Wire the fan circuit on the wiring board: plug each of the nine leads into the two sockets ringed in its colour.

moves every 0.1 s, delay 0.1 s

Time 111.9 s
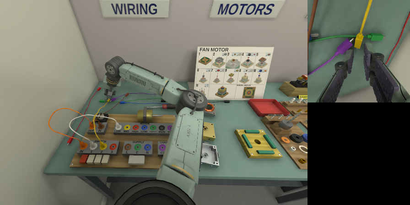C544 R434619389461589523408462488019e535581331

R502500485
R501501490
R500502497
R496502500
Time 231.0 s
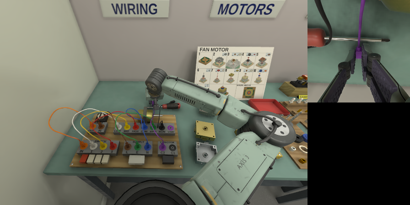C543 R499621378493589545401499487010e576574297

hold
R501489499500501499500
R502475498498503499500
R503462499491510500500
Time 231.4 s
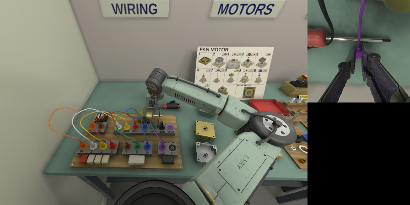C544 R499619378494589545401500487010e576573297

R504457499483517500500e478463521
R504455498478521501500e472460524
R505458495478522502500
R510463490478523504500
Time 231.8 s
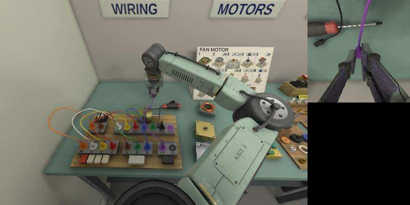C544 R501602377501596526400499508010e569561304

R516468484479523505500
R522478477479522507500e501484492
R526487471479522509500e510485482
R528496468480523511500e519497476
